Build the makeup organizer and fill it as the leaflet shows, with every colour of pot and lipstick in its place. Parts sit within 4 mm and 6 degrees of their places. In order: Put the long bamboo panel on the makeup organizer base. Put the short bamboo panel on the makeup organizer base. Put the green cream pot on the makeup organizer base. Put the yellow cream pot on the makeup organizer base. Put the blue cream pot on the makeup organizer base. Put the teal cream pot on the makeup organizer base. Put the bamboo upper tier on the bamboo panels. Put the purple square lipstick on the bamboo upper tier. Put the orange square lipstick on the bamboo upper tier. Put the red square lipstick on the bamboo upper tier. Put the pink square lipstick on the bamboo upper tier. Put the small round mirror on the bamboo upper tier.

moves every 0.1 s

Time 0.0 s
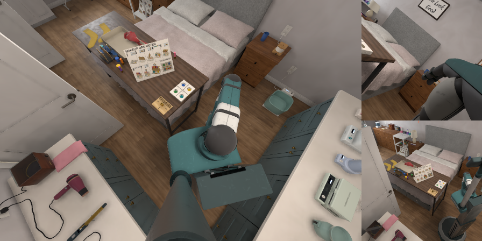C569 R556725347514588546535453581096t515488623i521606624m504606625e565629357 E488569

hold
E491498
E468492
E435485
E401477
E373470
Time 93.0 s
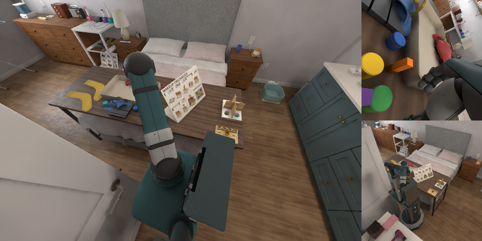C555 R440682418523595523433499574058t515511624i521583626m504584626e465555346 E430555

R489498475505487493500
R491502478505488494500
R494509486503492496500
R497514493
R499511498
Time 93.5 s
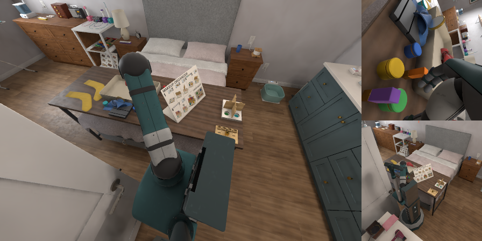C555 R437685411526591532423500563058t515511624i521583626m504584626e462555344 E430555

hold
hold
hold
R500507500
R500514498
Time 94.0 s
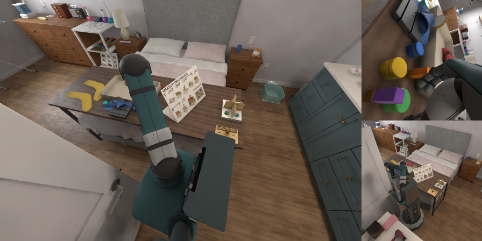C555 R437687411526591531423500563058t515511624i521583626m504584626e462556346 E430555

R500519498
R500520499
R500518500
R500514500
R500508499
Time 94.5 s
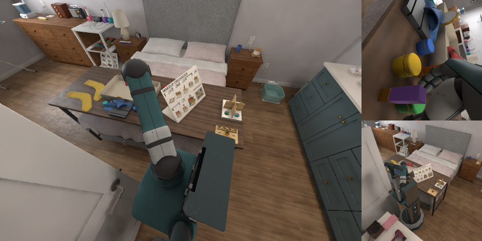C555 R437696410526591531423500563058t515511624i521583626m504584626e460563351 E430555

R499503499
hold
hold
Rt500506500i500495500m500495500
hold
Rm500495500
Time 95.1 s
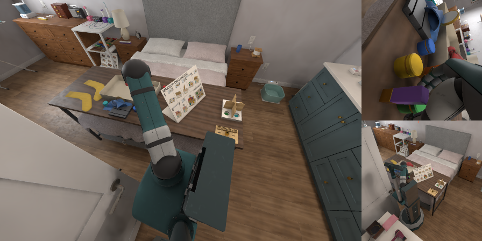C555 R437696410526591531423500563049t515515624i521579626m504580626e459563351 E430555

Rt500504500i500495500m500494500
Rt500504500i500495500m500494500
Ri500495500m500494500
Rt500504500i500494500m500494500
Rt500499500i500499500m500494500
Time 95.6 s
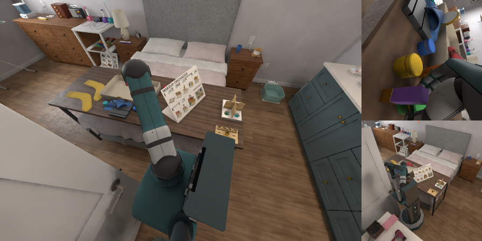C555 R437696410526591531423500563040t515518624i521574626m504573626e459563351 E430555

Rt500502499i500498499m500499499
Rt501507499i500497499m501499499
Rt501512499i500494499m501499499
Rt501510499
Ri499493499m500496499
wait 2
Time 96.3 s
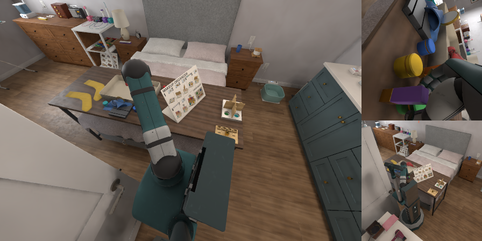C555 R437696410526591531423500563038t515519624i521572625m504572626e459563351 E430555

R501492500t500509499
R501483500
R500475500
R500469500
R500461500
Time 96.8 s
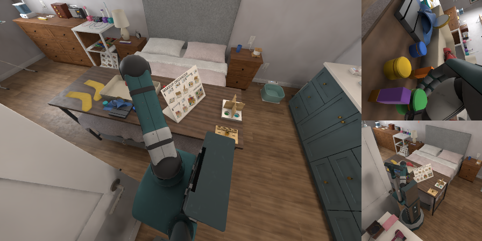C555 R437687410526591531423500563038t515519625i521572625m504572626e461556346 E430555

R500455500
R500454500
R500458500
R501468500
R501479501
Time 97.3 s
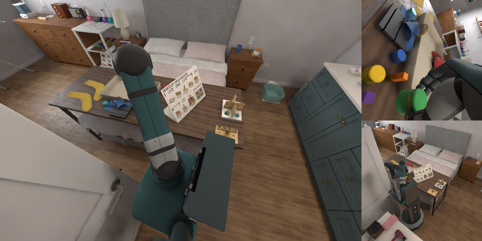C555 R437666410526591532423500563038t515519625i521572625m504572626e467543332 E430555

R500489501
hold
hold
hold
B497500503
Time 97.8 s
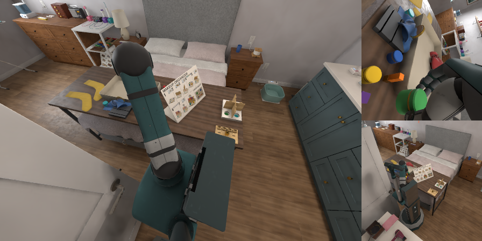C555 R437663410526591531423500563038t515519625i521572625m504572626e468542331 E430555

B487500510
B472499521
B457499532
R502498498 B446498540
B440498545
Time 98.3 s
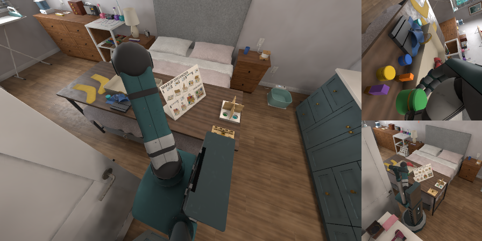C555 R437663410526591531423500563038t515519625i521572625m504572626e466542332 E430555

B438497548
R500500500 B439497546
B444498541
B454499532
B467499524
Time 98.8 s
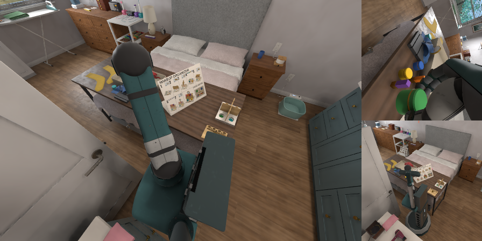C555 R437663410525591532423500563038t515519625i521572625m504572626e466542332 E430555

B483500514
R499501501 B492500501
B489500486
B477500471
R504498499 B465501457
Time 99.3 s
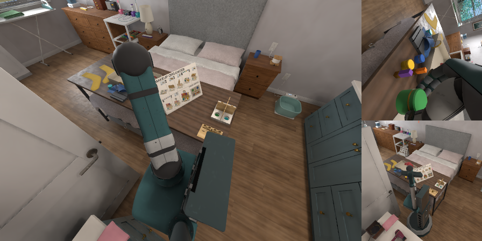C555 R438663410526591531423500563038t515519625i521572625m504572626e466542331 E430555

R503498499 B455502444
R501499500 B447503434
B442504428
B438504424
B436504422
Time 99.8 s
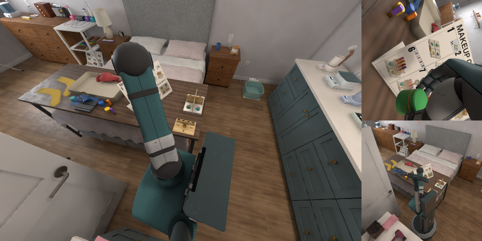C555 R438663410526591531423500564038t515519625i521572625m504572626e468542330 E430555

R500500500 B437504424
B441504427
B446504435
R499500499 B454503445
B465502459
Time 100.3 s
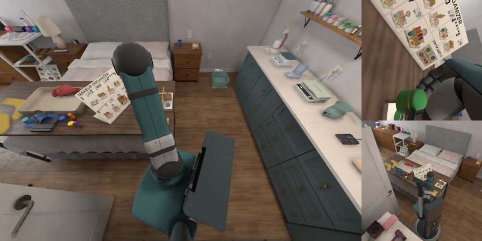C555 R437663410526591531423500563038t515519625i521572625m504572626e467542331 E430555

R498500500 B476501472
B488501486
R498500500
hold
hold
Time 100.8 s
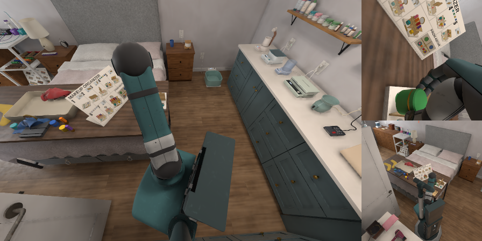C555 R437663410526591531423500563038t515519625i521572625m504572626e468542330 E430555

hold
hold
hold
R499502510500501500500
R498503521499502500500t500510498i501494499m500497499
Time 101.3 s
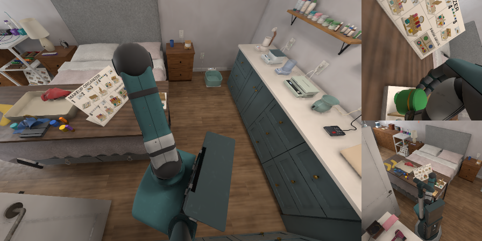C555 R437663413526591531423500564038t515519625i521572625m504572626e468543332 E430555

R497506535499503500500
R496507544499503501500
R495508547499504501500
R496508544499503501500
R497510531500502500500
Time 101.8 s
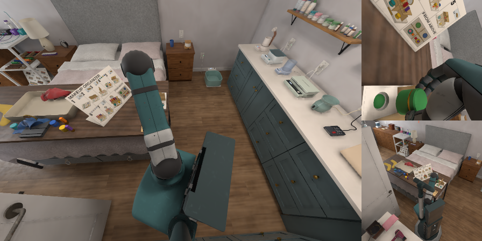C555 R435668434527592527427501568038t514519624i522572625m504572626e465553344 E430555

R498512516500501500500
R499509505
hold
hold
Rt502510498
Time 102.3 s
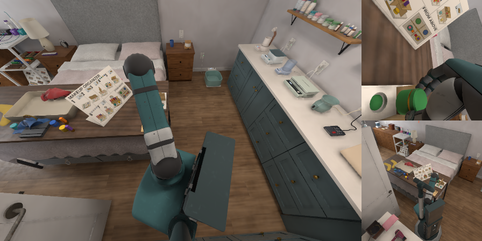C555 R435671437527593527427501569038t514519624i522572625m504572626e464557347 E430555

hold
hold
R500510500501501501500
R500521500
R501527500501501501500
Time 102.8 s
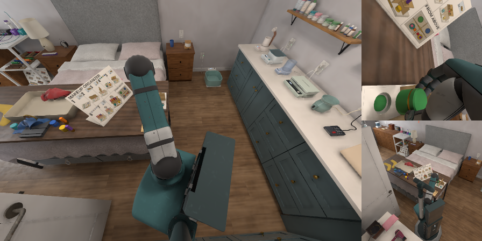C555 R435676437526593527428500569038t516519624i522572625m504572625e464559349 E430555

R501526500
R500525499
R500524500
R500520500
R500515500
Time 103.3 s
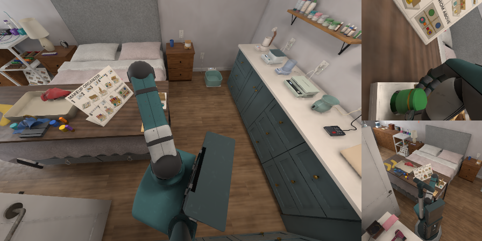C555 R435688436526593527428500570037t516519624i522572625m504572625e462567355 E430555

R500510500
R500508500
R500507500
R500507499
R500507499
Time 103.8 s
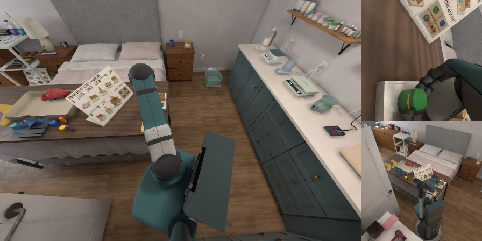C555 R435693436526593528428499570037t516519624i522572625m504572625e461570357 E430555

R499505500
R499503500
hold
R500500500
hold
Rt501507499i499496499m500498500
Rt500502500i500499500m500499500
Rt500499500i500501500m500501500
Rt500497500i500503500m500503500
Rt500495500i500505500m500505500
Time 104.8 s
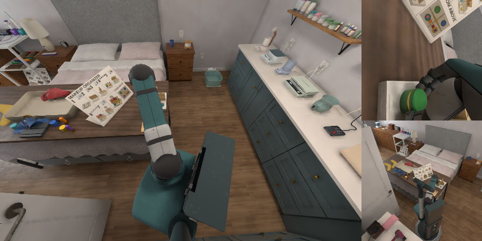C555 R435694437526593528428499570041t515517624i522574625m504573626e461571357 E430555

Rt500495500i500506500m500507500
Rt500498500
Ri499502500
R500499500
R500491500
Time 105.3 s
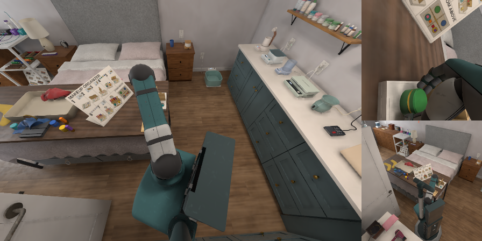C555 R435694437526593528428499570050t515514624i521579625m504580626e461571357 E430555

R500481500
R500474500
R500472499
R500469500
R498467499t500496501i500504500m500503500
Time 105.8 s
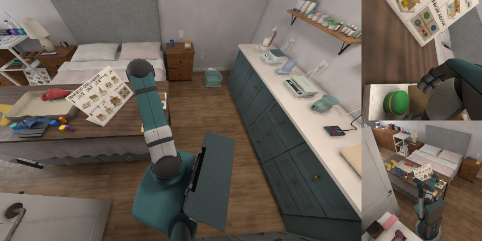C555 R435681437526593528428499570050t515514624i521579625m504580626e463563352 E430555

R487467493498501503500
R474469486496502505500t500497500
R464474481495502506500
R458480478494502507500
R456484477493502507500
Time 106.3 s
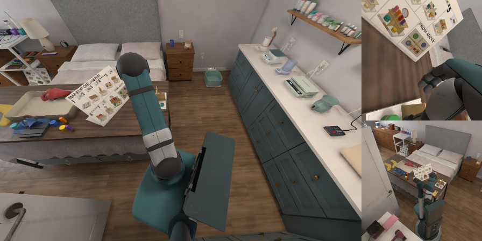C555 R421667429519596521430498571057t515510624i521583625m504583626e460554343 E430555

R455485477493502507500
R454484477493502507500
R454484476493502506500
R456485477493502506500
R460486479494502505500
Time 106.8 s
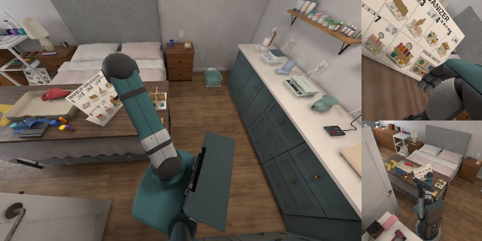C555 R398659417508599509433499574057t515510624i521583625m504583626e454551336 E430555

R468489483495502504500
R478493488497501503500
R488496494
hold
R499500499
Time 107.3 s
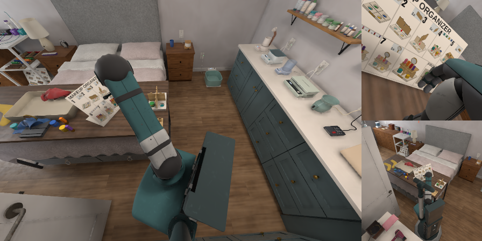C555 R388655412504600504434500575057t515510624i521583625m504583626e451551333 E430555

hold
hold
hold
B501500503
B506500512
B513500526
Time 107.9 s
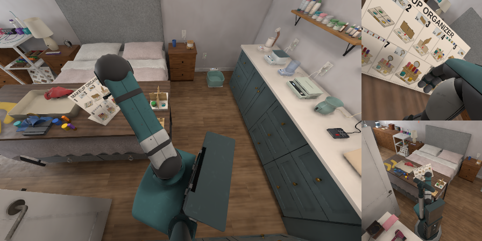C555 R388655412504600504434500575057t515510624i521583625m504583626e451551334 E430555

R498501499 B520501537
B526501545
R499500500 B531501553
R499500500 B536501561
B538502569
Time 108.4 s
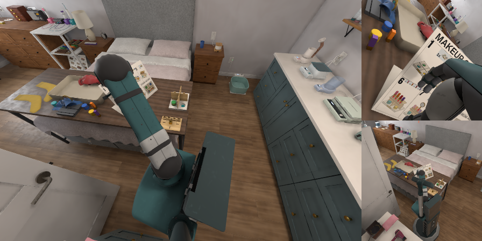C555 R388655411504600504434500575057t515510624i521583625m504583626e454551334 E430555

R499500499 B540502573
B539502574
B538502571
B535502568
B532501560
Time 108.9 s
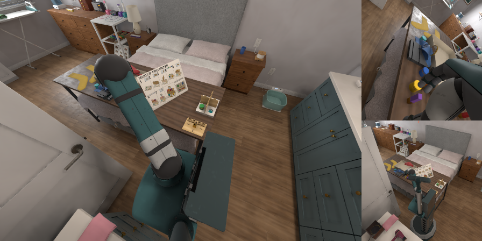C555 R388656411504600504434500575057t515510624i521583625m504583626e451551333 E430555

B526501550
B520500539
R501499500 B514500528
B507500515
R501500501 B504500502
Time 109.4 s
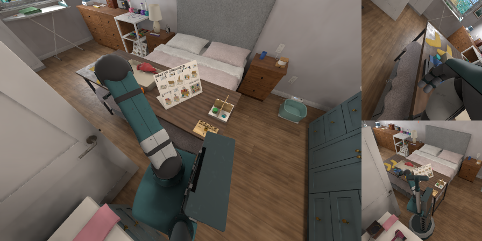C555 R388656412504600504434500575057t515510624i521583625m504583626e451551333 E430555

B508500487
B517499473
R498501501499501500500 B525499457
R499501501 B532498444
R501500501 B538497433
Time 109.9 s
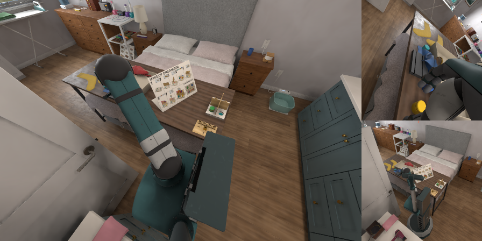C555 R388655412504600503435500576057t515510624i521583625m504583626e451551332 E430555

R501500501 B543496425
B546496421
R500501501 B548496420
B547496421
B545496424
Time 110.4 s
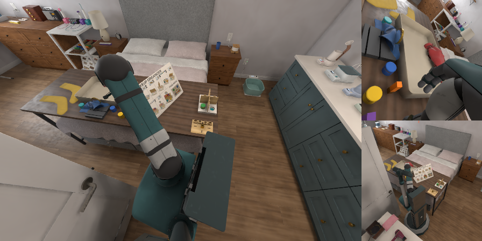C555 R389656412504600503435500576057t515510624i521583625m504583626e452551332 E430555

B541496431
B537497440
B530498452
R500499499 B523498464
B514499477
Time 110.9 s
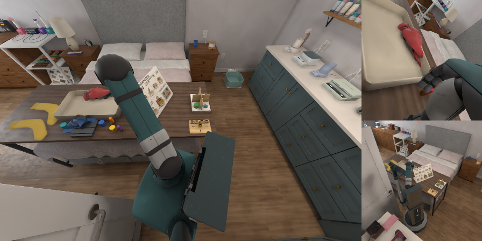C555 R389656412504600503435500576057t515510624i521583625m504583626e451551333 E430555

R501499499 B507499490
R500499498
hold
R500500500
hold
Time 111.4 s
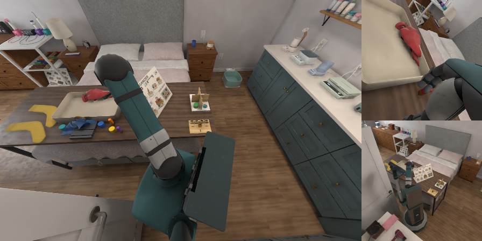C555 R388655412504600503435500576057t515510624i521583625m504583626e451551333 E430555

hold
hold
R496506492500499500500 B500500500
R491513483500497500500
R485520473500494500500
R481525466500493500500
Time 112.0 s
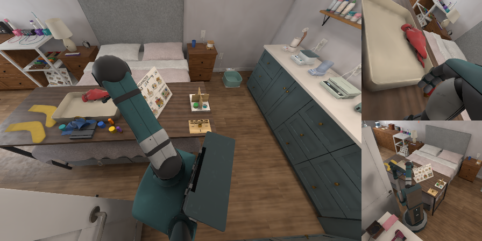C555 R386659407504600503433500574057t515510624i521583625m504583626e448551332 E430555

R478528461500492500500
R477529459500492500500
R477530459500492500500
R477530459500492500500
R478529460500492500500
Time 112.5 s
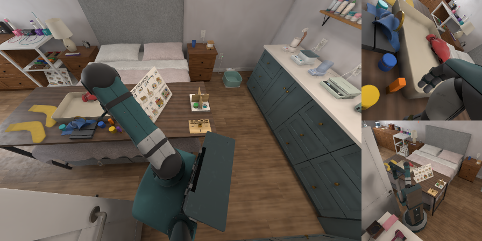C555 R374675385503600504422500562057t515510624i521583625m504583626e439556330 E430555

R479526462500492500500
R484521470500494500500
R489514480500496500500
R494507489
R497502495500499501500
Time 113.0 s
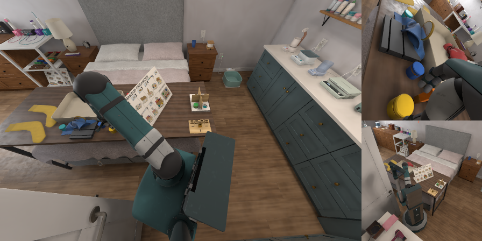C555 R367685373503600504416500555057t515510624i521583625m504583626e433560327 E430555

hold
R500499500500500500500
hold
hold
R500508500
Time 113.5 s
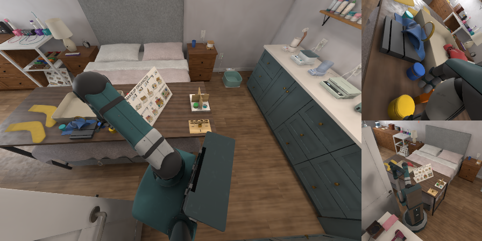C555 R367684372503600504416500554057t515510624i521583625m504583626e432560327 E430555

R500515500
R500521500
R500521500
R500519500
R500515500
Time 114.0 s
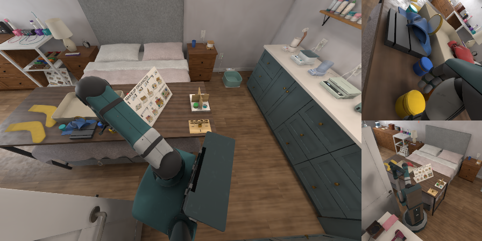C555 R367694372503600504416500554057t515510624i521583625m504583626e429566330 E430555

R500509500
hold
hold
Rt500506500i500495500m500494500
hold
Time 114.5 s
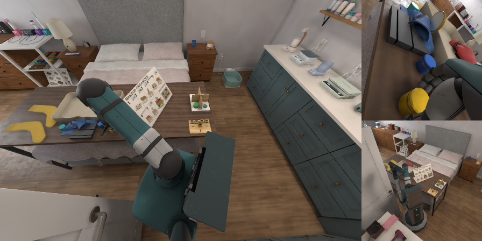C555 R367696372503600504416500554053t515513624i521581625m504580626e428568330 E430555

Ri500495500
Rt500504500i500495500m500494500
Rt500504500i500495500m500494500
Rt500504500i500495500m500494500
Rt500504500i500495500m500494500
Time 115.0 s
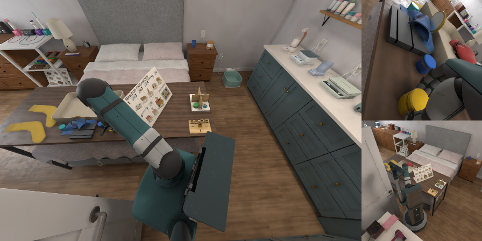C555 R367696372503600504416500554040t515518624i521573626m504572626e428568330 E430555

Rt500499500i500495500m500499499
Ri500497500
Rt500505499m500497499
Rt500511499i500497499m500496499
Rt500508499i500499499m500497500
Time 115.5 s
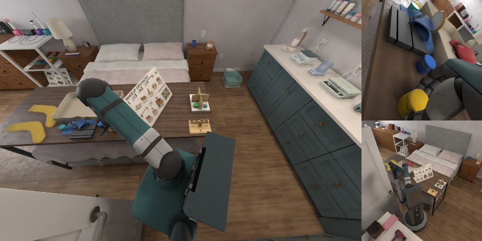C555 R367696372503600504416500554038t515518624i521571626m504571625e428568330 E430555

Ri500497499
Rt500507499m501497499
Rm501496499
hold
Rm500496499
R500499500
R500491500t500508499
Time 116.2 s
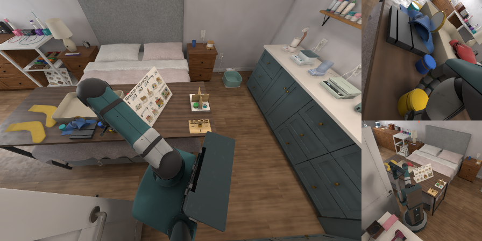C555 R367696372503600504416500554038t515518624i521572625m504571625e428568330 E430555

R500480500i500496499
R500467500
R502459500
R510453499500501500500t500509499
R520454498500502500500t501510499i499495500m500495499
